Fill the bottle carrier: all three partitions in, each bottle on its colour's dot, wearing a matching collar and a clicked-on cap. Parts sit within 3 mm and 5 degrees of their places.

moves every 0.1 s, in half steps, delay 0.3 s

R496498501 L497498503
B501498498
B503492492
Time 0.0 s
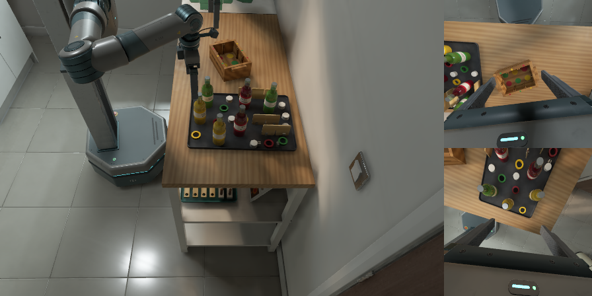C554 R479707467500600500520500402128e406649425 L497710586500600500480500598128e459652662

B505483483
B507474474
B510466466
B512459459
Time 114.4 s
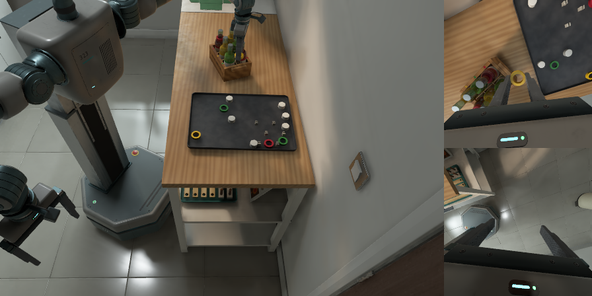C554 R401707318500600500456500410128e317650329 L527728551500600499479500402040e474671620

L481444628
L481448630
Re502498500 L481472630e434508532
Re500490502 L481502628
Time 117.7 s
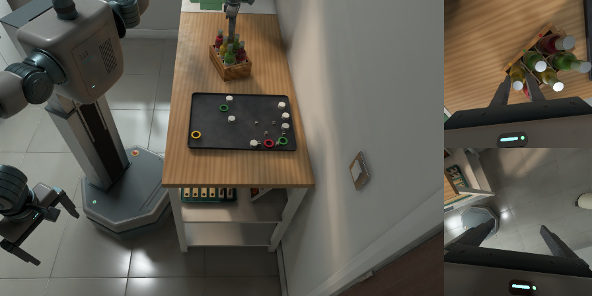C554 R401707318500600500456500410128e317648329 L521742602500600500479500402040e442671636

hold
hold
L498494500
L498476500e500506502
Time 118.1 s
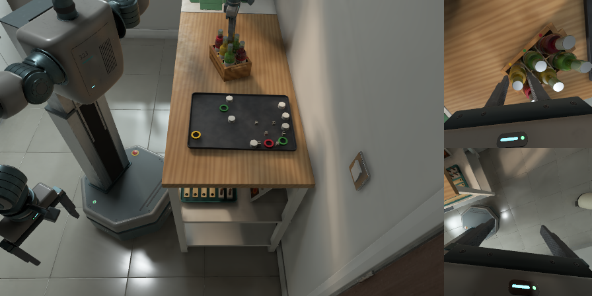C554 R401707318500600500456500410128e317648329 L521742602500600500479500402052e442671636

L498454499e502508500
L497422495
L496402482500500500506
L493398454
L492410424
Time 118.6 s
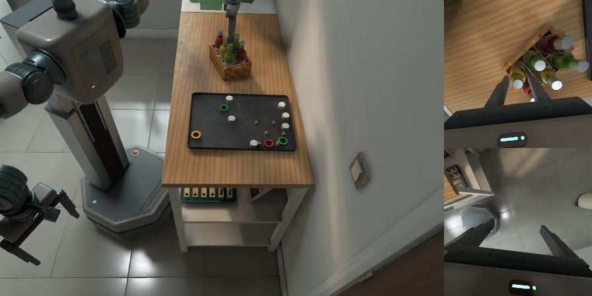C554 R401707318500600500456500410128e317649329 L521736602500600500479500402052e442672636

L490442396500502502500
L490476379500504502500
L488504369
L487516367498504500500
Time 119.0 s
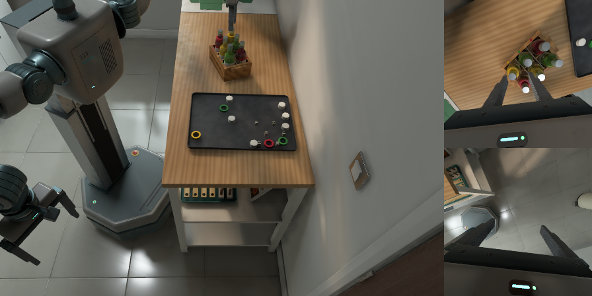C554 R401707318500600500456500410128e317648329 L520722594501600500479500402058e448671634

L487520367498504500500
L487522365498506500500
L487524365
L487528365498506500500e587500442
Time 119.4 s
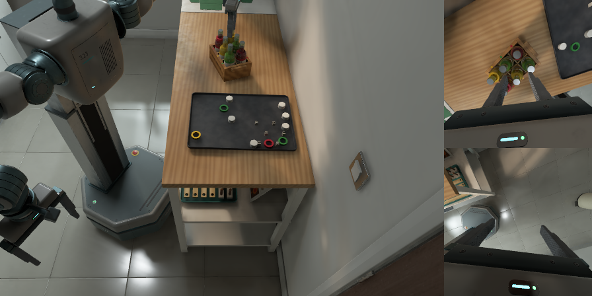C554 R401707318500600500456500410128e317648329 L518722572500600501477501403058e459671629

Re502496500 L487542374e583500443
L489558383498504500500
L489574392498504500500
L488584398
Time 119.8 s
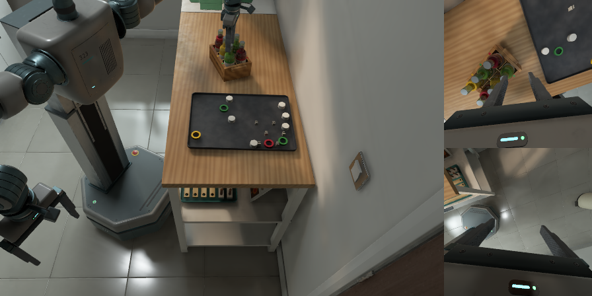C554 R401707318500600500456500410128e317648329 L516727547500600500474500403058e474671620

L489590402498504499500
L489592402
L491592401498504499500
L491592401e565538419
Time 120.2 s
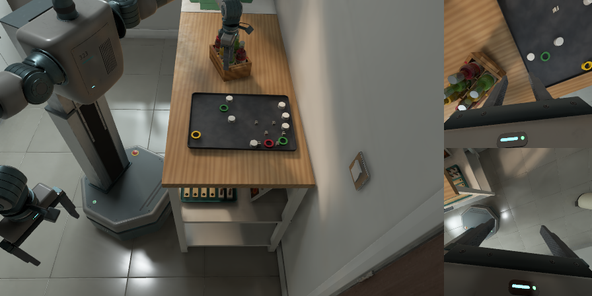C554 R401707318500600500456500410128e317648329 L515741529499600500472500404058e486674609

L491588408e559540418
L491578418e551538420
L493562434500502498500e540534433
L495546452
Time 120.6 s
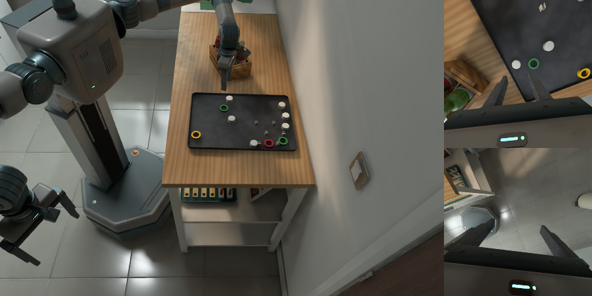C554 R401707318500600500456500410128e317649329 L514755515500600500470500404058e497680596

L496526472
hold
L498502499498500500500
hold
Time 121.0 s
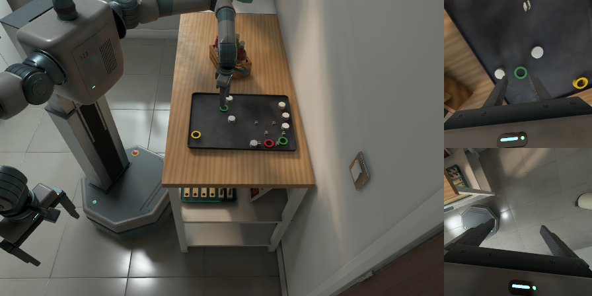C554 R401707318500600500456500410128e317649329 L512766503500600500470500405058e503685586

hold
hold
hold
hold
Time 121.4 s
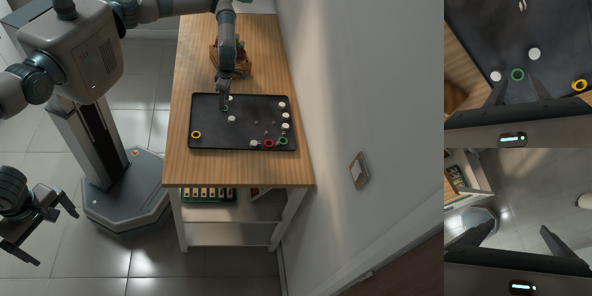C554 R401707318500600500456500410128e317649329 L512766502500600500470500405058e503686586

L499500504
hold
hold
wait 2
L499516502
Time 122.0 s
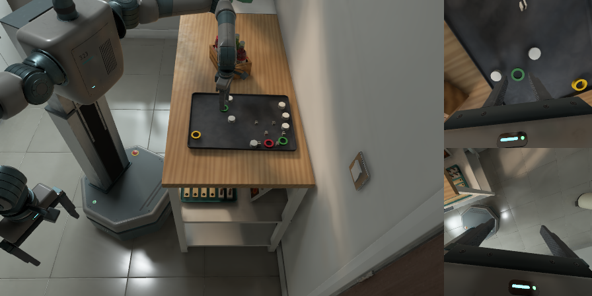C554 R401707318500600500456500410128e317649329 L512766503500600500470500405058e502686587

L500534502
L499546502
L500542502
L498528500
hold
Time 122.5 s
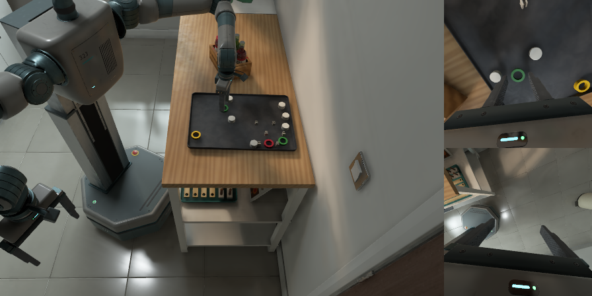C554 R401707318500600500456500410128e317649329 L512772503500600500470500405058e502688586

hold
L499500502500500500460
L499500502500500500460
L499500502500500500460
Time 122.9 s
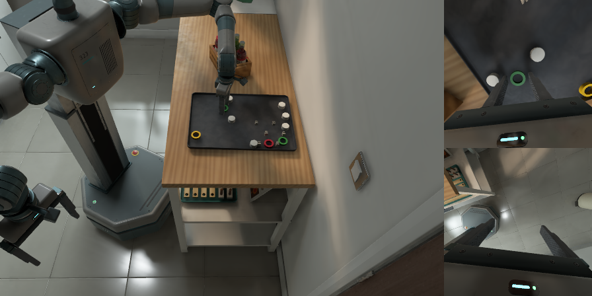C554 R401707318500600500456500410128e317649329 L512774503500600500470500405058e502689586

L499498502500500500490
L499494502500500500490
L499476504500500498490
L500454508
L504430524
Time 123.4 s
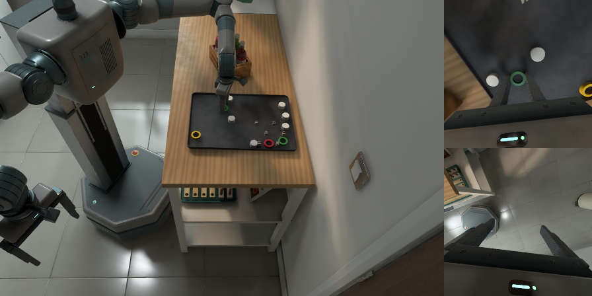C554 R401707318500600500456500410128e317649329 L512775503500600500470500405041e502689586

L506412544
L510406570500500502500e467444561
L513404589e452446577
L513408600e443452581
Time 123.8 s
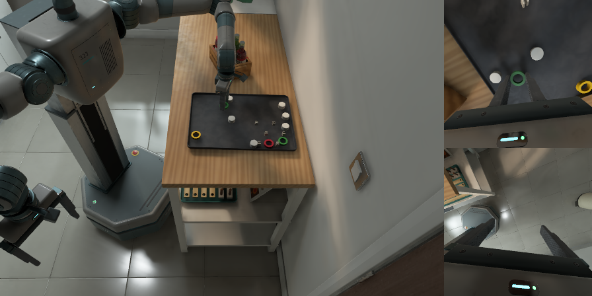C554 R401707318500600500456500410128e317649329 L513767505501600500470500405041e501685590

L514408604e438460578
L514410604
L514410604
L515410605
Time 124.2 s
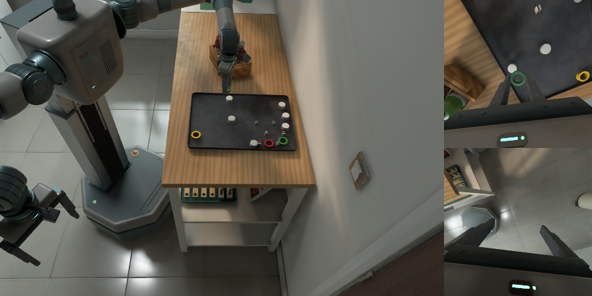C554 R401707318500600500456500410128e317649329 L516749521500600499470499405041e491676603

L517410605
L515414607
L516418609
L517422613
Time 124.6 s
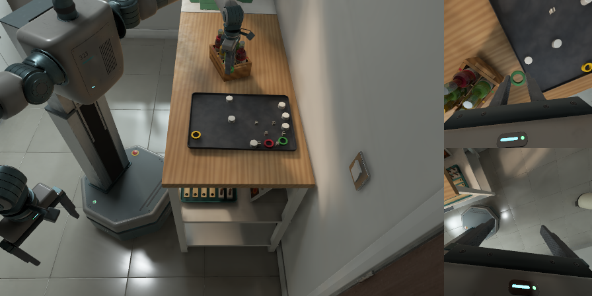C554 R401707318500600500456500410128e317649329 L519734538500600499469499405041e480672615

L517424615
L517428617
L516438620
L517466623
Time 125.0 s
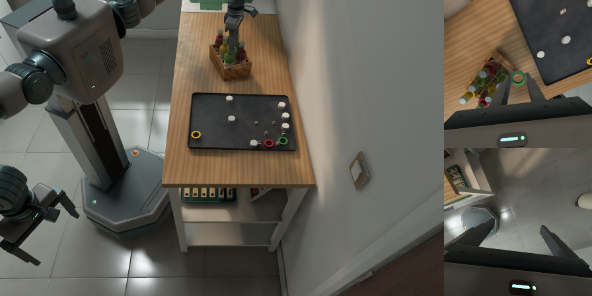C554 R401707318500600500456500410128e317649329 L521722554500600499469499405041e470670623

L516500621
L515540605
L511566582
L506570550
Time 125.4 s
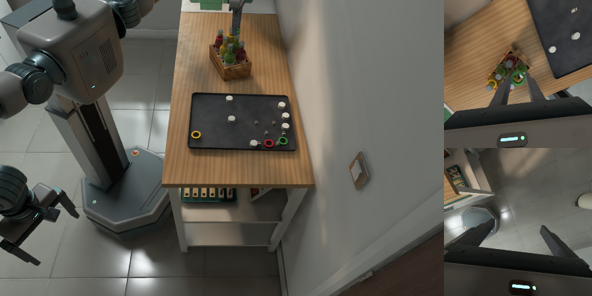C554 R401707318500600500456500410128e317649329 L524714574500600499469499405041e461670628

L502558526
L500534510
L499516502
hold
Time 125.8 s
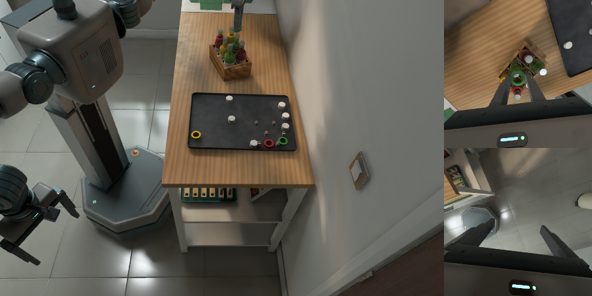C554 R401707318500600500456500410128e317648329 L527724587499600500469499405041e455670631

hold
hold
hold
hold
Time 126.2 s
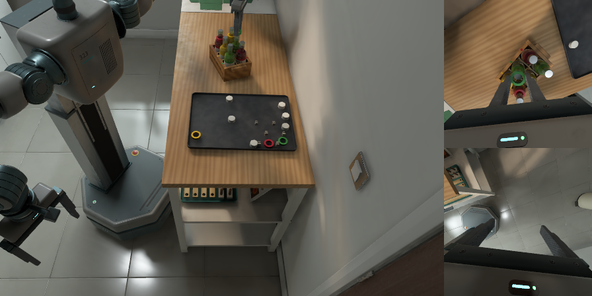C554 R401707318500600500456500410128e317648329 L527727588500600500470500405041e454670631

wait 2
L498510499e502506501
L498522499e500506502
L498532499e499506502
L498536500e499504502
L498546500e497502503
L496554501e497502503
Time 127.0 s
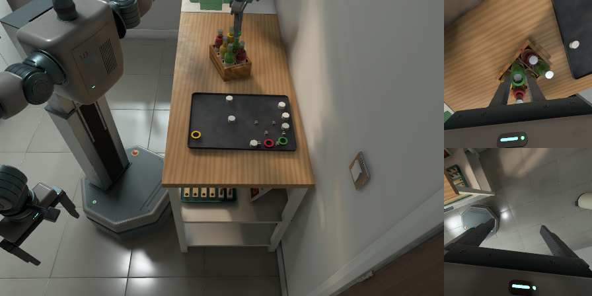C554 R401707318500600500456500410128e317648329 L527731588500600500470500405041e454671631

L496554501e499502502
L498544500e499502502
L498526500e500502502
L498512500
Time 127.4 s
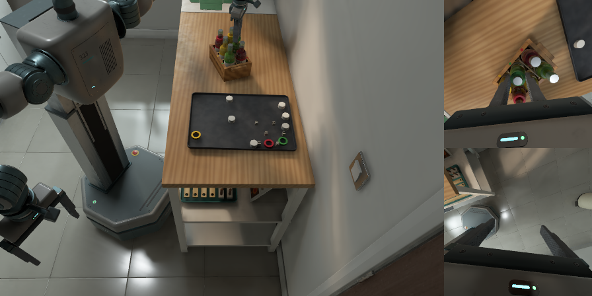C554 R401707318500600500456500410128e317648329 L527738588500600500470500405041e454672631

hold
hold
L498500500500500500512
hold
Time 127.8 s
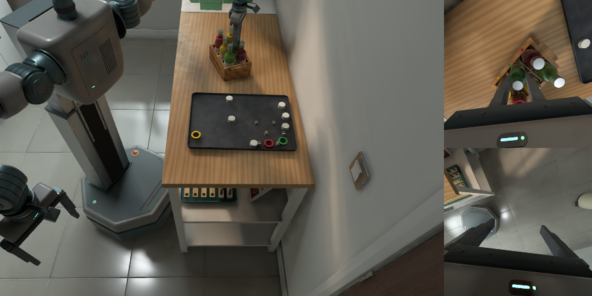C554 R401707318500600500456500410128e317648329 L527742588500600500470500405041e454672631

hold
hold
L498494500
L498474500
L498450499
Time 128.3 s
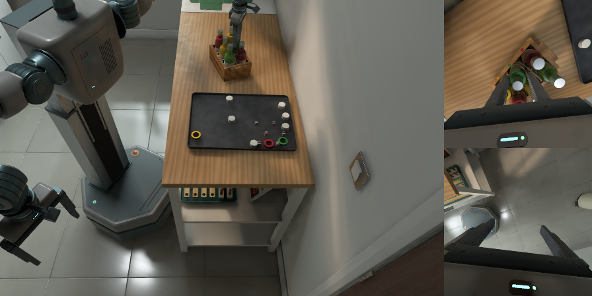C554 R401707318500600500456500410128e317648329 L527742588500600500470500405053e454672631

L496420493
L492400481500500500506
L481396453
L471410423
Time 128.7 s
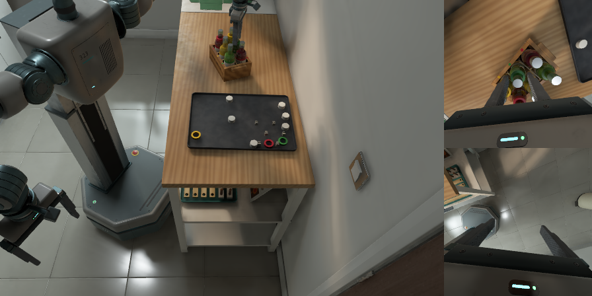C554 R401707318500600500456500410128e317648329 L527736587500600500470500405053e454671631

L461448396500498500500
L455486381
L452516376
L454530373500498502500
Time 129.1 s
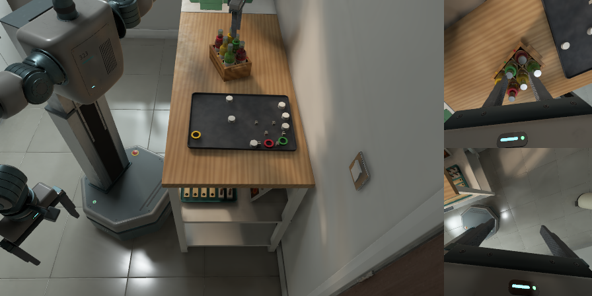C554 R401707318500600500456500410128e317648329 L522720574501600500470500405059e458670629

L453536371499496502500
Re502500500 L453540371e571500454
L452544374498496500500
L453548378
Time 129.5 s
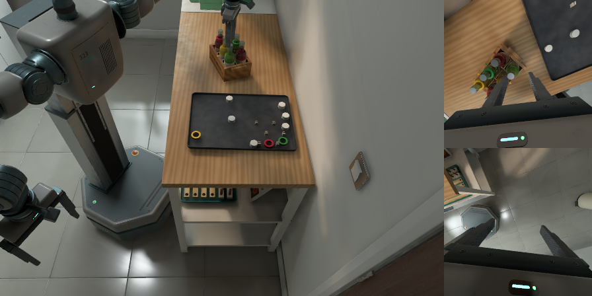C554 R401707318500600500456500410128e317648329 L515725553500600501472501404059e467671624

L453552378498496500500
L455554377
L455554377498496500500
L455552379e590518401
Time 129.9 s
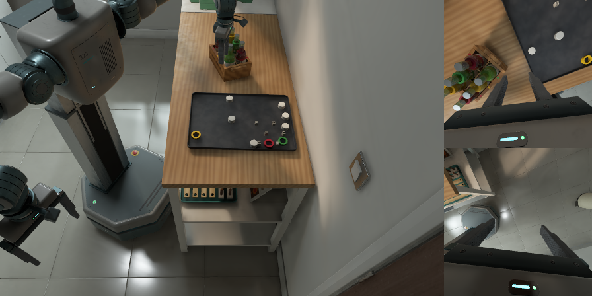C554 R401707318500600500456500410128e317649329 L507733532500600501474501404059e480671614

L455552377e589520389
L455552379498498500500e583522384
L455552377498496500500
L455552379
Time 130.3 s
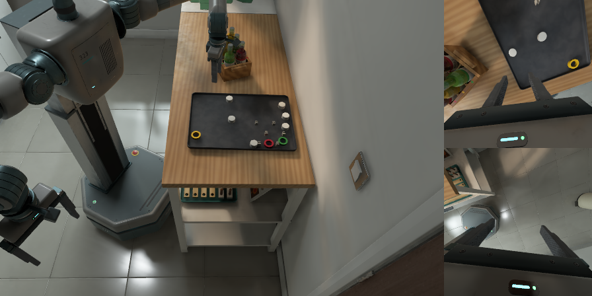C554 R401707318500600500456500410128e317649329 L501741514500600501475501403059e496674598

L455552379
L455554379498498500500
L455552379e545544358
L455552379498496500500e534544358
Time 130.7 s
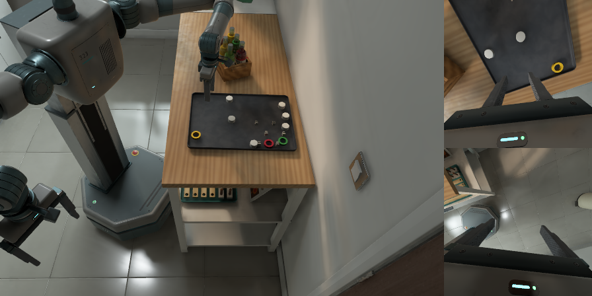C554 R401707318500600500456500410128e317649329 L493751493500600501477501403059e508680576

L457550387e524542365
L462550398e514540377
L469542419e506538404
L476532442498500499500e502528432
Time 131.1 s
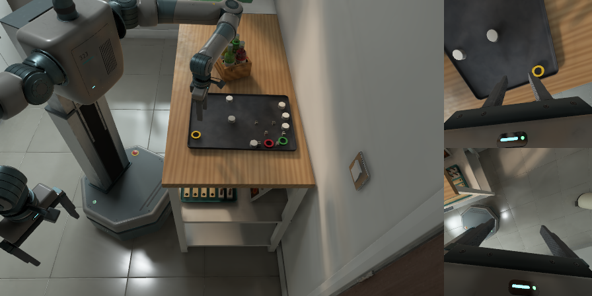C554 R401707318500600500456500410128e317649329 L486760472500600501479501402059e515687552

L486518468e499518461
hold
hold
hold
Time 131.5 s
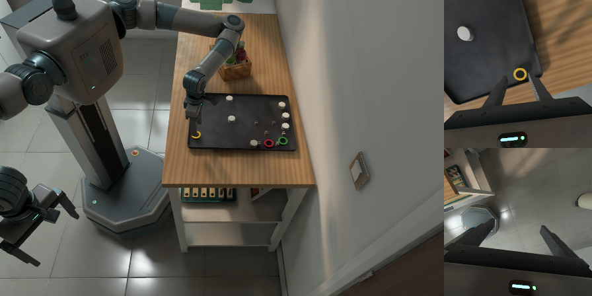C554 R401707318500600500456500410128e317649329 L482766461500600500479500402059e516692538

hold
hold
hold
hold
L501498504
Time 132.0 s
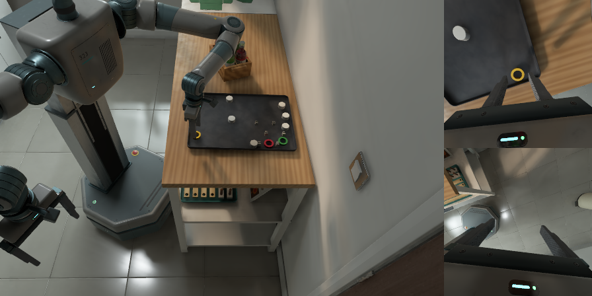C554 R401707318500600500456500410128e317649329 L481766460500600500479500402059e515693538

hold
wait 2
L499518502
L499536504
L497546505
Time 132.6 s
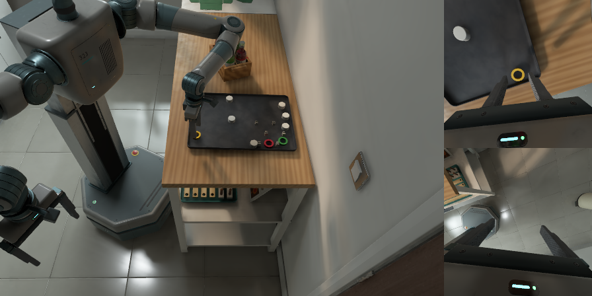C554 R401707318500600500456500410128e317649329 L482766460500600500479500402059e515693538

L499542502
L499528502
hold
hold
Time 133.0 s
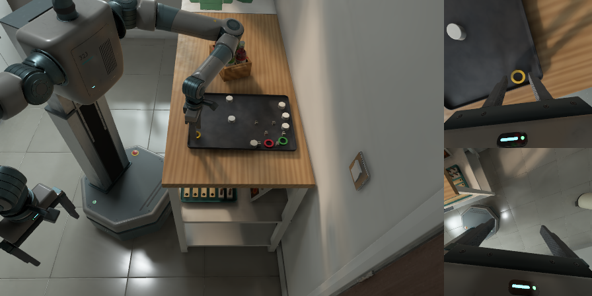C554 R401707318500600500456500410128e317649329 L482773461500600500479500402059e515697539

L499500502500500500460
L499500502500500500460
L499500502500500500460
L500500502500500500490
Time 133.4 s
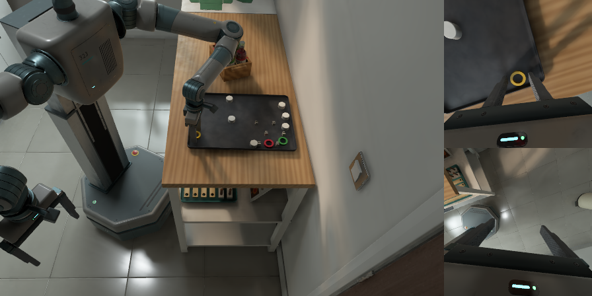C554 R401707318500600500456500410128e317649329 L482774461500600500479500402057e514698539

L500496502500500500490
L501478504500500500490
L500454508
L504428524
L509412545
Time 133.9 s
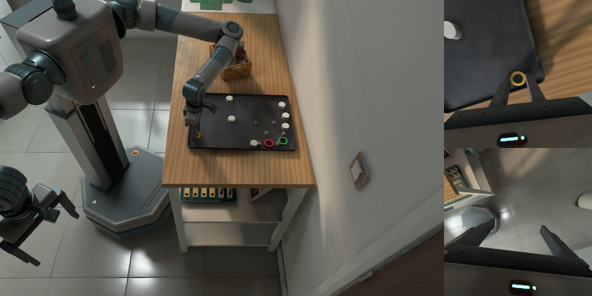C554 R401707318500600500456500410128e317649329 L482774461500600500479500402041e514698538

L517414574e502440580
L523424599500502500500e494438604
L527436615
L527440621
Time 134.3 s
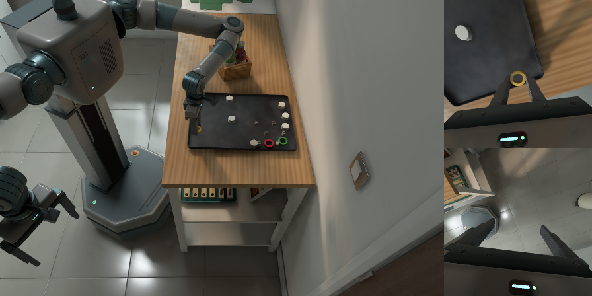C554 R401707317500600500456500410128e317649329 L483763465500600500479500402041e515690545

L527440623500502502500
L527440621
L527442621502504501500
L529442621502504500500e436458628
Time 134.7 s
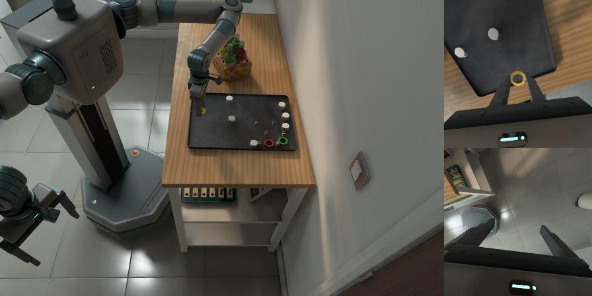C554 R401707318500600500456500410128e317649329 L488751486500600499478499402041e511681568

L529442623502504500500e427458626
L529442623
L527442623500504500500
L527442623
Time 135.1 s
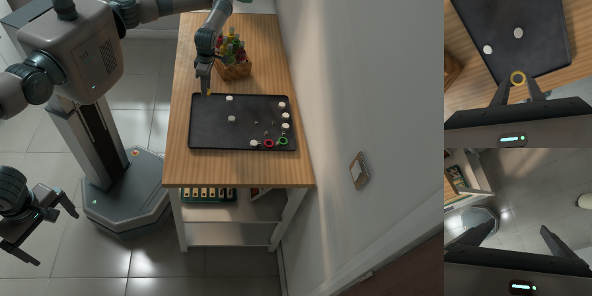C554 R401707318500600500456500410128e317649329 L492742503500600500476500403041e501674591

L529442623502504500500
L529442621
L529440621502504500500
L529440621
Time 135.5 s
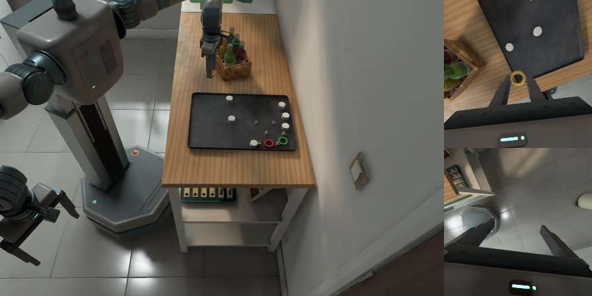C554 R401707318500600500456500410128e317649329 L498731526500600499474499404041e485671610

L527442621
L527442621502502500500
L527444623502504500500
L529450623
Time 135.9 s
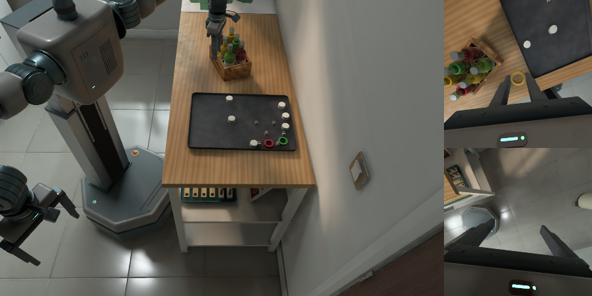C554 R401707318500600500456500410128e317649329 L503721546500600499472499404041e469670623

L529474623
L527506621502502500500
L522542604
Re502496500 L517566580e451512520
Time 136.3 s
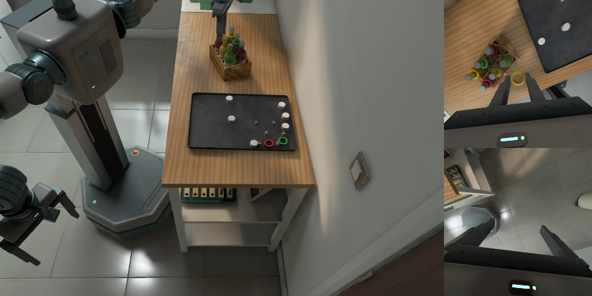C554 R401707318500600500456500410128e317649329 L508714564500600499470499404041e457670630

L512570549
L506558523
L500536508
L499516502
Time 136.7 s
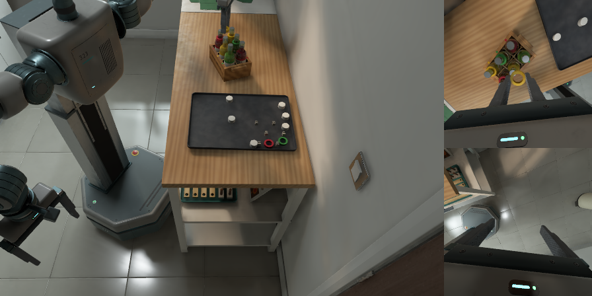C554 R401706318500600500456500410128e317649329 L512722581500600500470500405041e448672634

hold
hold
hold
hold
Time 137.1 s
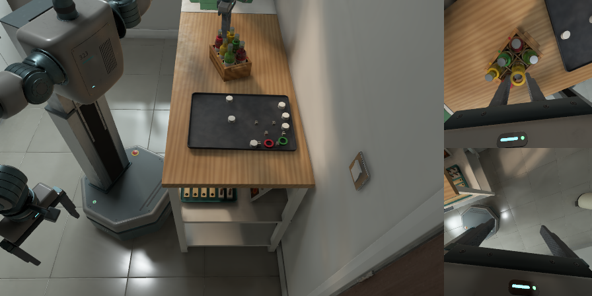C554 R401707318500600500456500410128e317649329 L512727582500600500470500405041e446672634

hold
L498500499
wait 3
L498510500
L496520501
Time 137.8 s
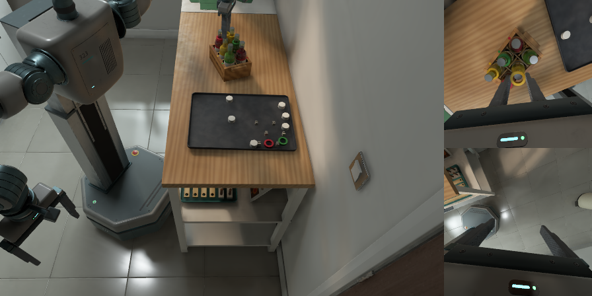C554 R401707318500600500456500410128e317649329 L512727582500600500470500405041e446672634

L496530501
L498536500
L498546500
L498556500
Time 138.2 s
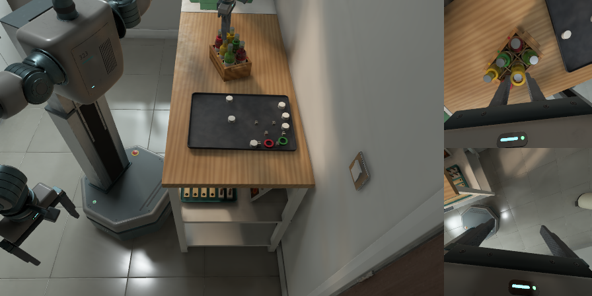C554 R401707318500600500456500410128e317649329 L512730582500600500470500405041e446672634

L498554500
L498544500
L498526500
hold
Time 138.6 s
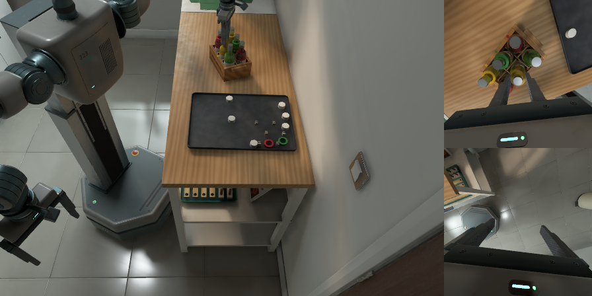C554 R401707318500600500456500410128e317649329 L512738582500600500470500405041e446672634

hold
hold
L498500500500500500511
hold
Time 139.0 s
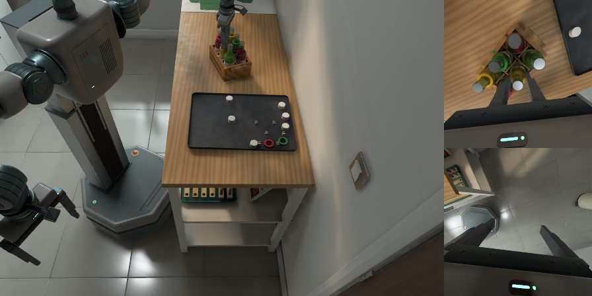C554 R401707318500600500456500410128e317649329 L512742582500600500470500405041e446672635

L498496500
L498476500
L498450500
L504416491500498500500
